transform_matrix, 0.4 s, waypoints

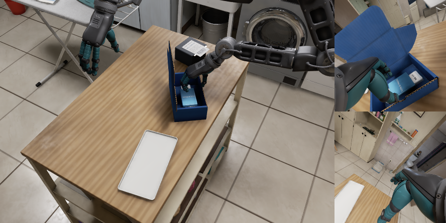R 466 -148 1258, 0 0 -100, 100 0 0, 96, tips 15 -12 123, 21 106 124, 4 106 125, -13 107 122. L 141 6 949, 0 -1 -100, -58 82 -1, 53, tips 15 -12 124, 21 -80 125, 4 -81 126, -12 -81 122. Base. Camera 983 369 1837, -56 -33 -76, -49 87 -1
right matrix: 0.000 1.000 0.000 0.466 1.000 0.000 0.001 -0.148 0.001 0.000 -1.000 1.258; gripper: 0.096; thumb: 0.015 -0.012 0.123; index: 0.021 0.106 0.124; middle: 0.004 0.106 0.125; ring: -0.013 0.107 0.122
left matrix: -0.816 -0.578 -0.001 0.141 -0.578 0.816 -0.014 0.006 0.009 -0.011 -1.000 0.949; gripper: 0.053; thumb: 0.015 -0.012 0.124; index: 0.021 -0.080 0.125; middle: 0.004 -0.081 0.126; ring: -0.012 -0.081 0.122
base: 0.000 0.000 0.000

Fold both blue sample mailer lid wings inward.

right matrix: 0.001 1.000 0.000 0.466 1.000 -0.001 0.001 -0.148 0.001 0.000 -1.000 1.257
left matrix: -0.808 -0.589 0.001 0.137 -0.589 0.808 -0.013 0.049 0.007 -0.011 -1.000 0.935; gripper: 0.024; thumb: 0.015 -0.027 0.125; index: 0.021 -0.065 0.125; middle: 0.004 -0.065 0.126; ring: -0.012 -0.066 0.122
